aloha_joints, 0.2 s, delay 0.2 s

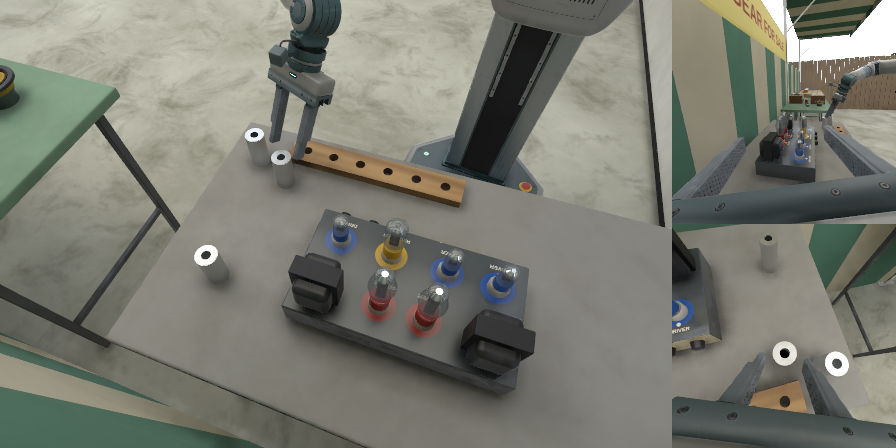R joints 97 66 -110 123 -120 72 -100, 585 -393 106, 40 -12 -91, -29 -96 0, 62. L joints 32 40 4 82 117 -83 125, 660 339 254, 32 -94 -7, -94 -33 11, 128. Torso joints 648. Base. Camera 1045 -39 701, -47 -25 -85, -44 90 -2
[0.552, 0.690, 0.073, 1.434, 2.034, -1.455, 2.184, 1.00, 1.696, 1.155, -1.913, 2.145, -2.091, 1.251, -1.741, 0.48, 0.648, 0.000, 0.000, 0.000]

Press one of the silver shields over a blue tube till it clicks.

[0.552, 0.690, 0.074, 1.435, 2.034, -1.455, 2.184, 1.00, 1.610, 1.121, -1.928, 2.061, -2.162, 1.170, -1.737, 0.48, 0.648, 0.000, 0.000, 0.000]
